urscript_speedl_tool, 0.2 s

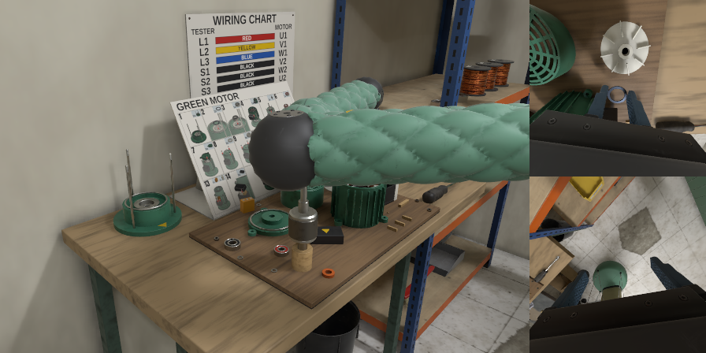R 900 163 1299, 0 100 0, 96 0 29, 110. L 246 424 1050, 0 100 0, 87 0 48, 33. Base. Camera 1296, 0 38 93, 100 0 0

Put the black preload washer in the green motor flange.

speedl(in_tool([0.000, -0.002, -0.001, 0.00, 0.00, 0.00]), a=5) # right
rq_move(0) # right
speedl(in_tool([0.057, -0.193, -0.115, 0.01, 0.01, -0.10]), a=5) # left
rq_move(187) # left
set_base([0.000, 0.000, 0.00])
